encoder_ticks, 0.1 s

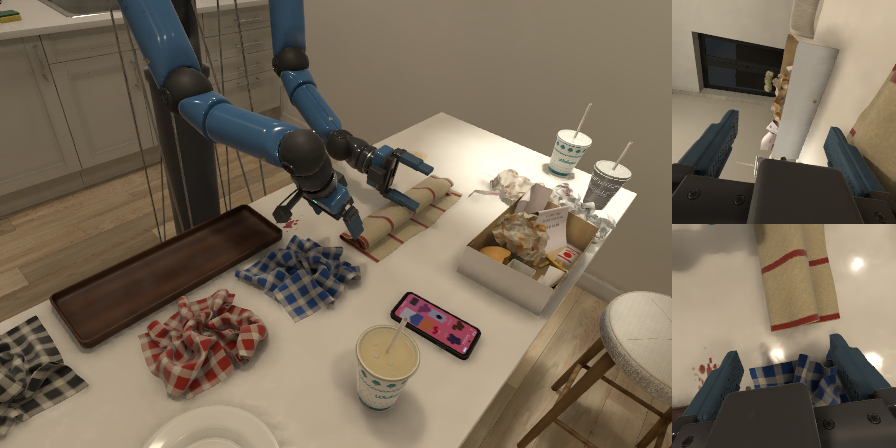R joints -1 29 69 30 -96 -84, 607 -91 1011, 1 50 -87, 100 -1 0, 94. L joints -18 6 73 -99 -26 12, 661 123 1021, 99 13 -10, -10 -1 -99, 93. Torso joints 832. Base. Camera 1044 -642 1560, -49 61 -63, 73 68 9
2031,2375,2838,2389,955,1088,94,1838,2119,2880,925,1754,2190,93,832,0,0,2048

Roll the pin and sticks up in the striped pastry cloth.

2031,2376,2835,2389,956,1088,94,1841,2127,2868,922,1756,2196,94,832,0,0,2048
